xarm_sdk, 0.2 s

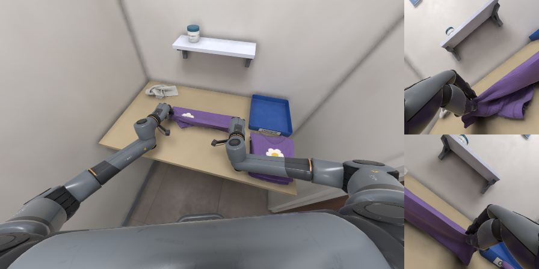R 554 -197 65, 52 -17 -84, 79 -28 55, 0, tips 15 39 124, 24 51 125, 6 53 126, -13 48 121. L 669 132 64, 52 -19 -84, -79 28 -55, 0, tips 15 -37 124, 24 -53 126, 6 -53 126, -13 -48 121. Base. Head -4 55. Camera 122 -5 629, 57 -4 -82, -7 -100 0
right.set_servo_cartesian([554.3, -197.3, 65.0, 146.9, -0.6, 70.8])
right.set_gripper_position(0)
right.move_thumb(15.0, 39.1, 124.0)
right.move_index(23.8, 51.0, 125.1)
right.move_middle(5.6, 53.2, 125.9)
right.move_ring(-12.6, 47.7, 121.3)
left.set_servo_cartesian([668.6, 132.1, 64.4, -146.7, -0.2, -109.4])
left.set_gripper_position(0)
left.move_thumb(15.5, -37.2, 124.4)
left.move_index(24.0, -53.3, 125.5)
left.move_middle(5.6, -53.0, 126.3)
left.move_ring(-12.6, -48.0, 121.1)
base.move(0.0, 0.0, 0.0)
head.move(-4.0, 54.9)

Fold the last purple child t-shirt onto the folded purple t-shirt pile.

right.set_servo_cartesian([547.5, -194.8, 56.7, 146.6, -0.7, 71.0])
right.move_thumb(23.3, 81.1, 100.3)
right.move_index(21.7, 25.9, 111.7)
right.move_middle(5.6, 38.5, 117.9)
right.move_ring(-13.2, 48.3, 121.2)
left.set_servo_cartesian([662.0, 134.3, 55.8, -146.7, -0.2, -109.5])
left.set_gripper_position(2)
left.move_thumb(23.0, -81.1, 99.8)
left.move_index(22.0, -27.6, 112.5)
left.move_middle(5.6, -37.5, 117.8)
left.move_ring(-13.1, -47.7, 121.0)
base.move(0.1, 0.0, 0.0)
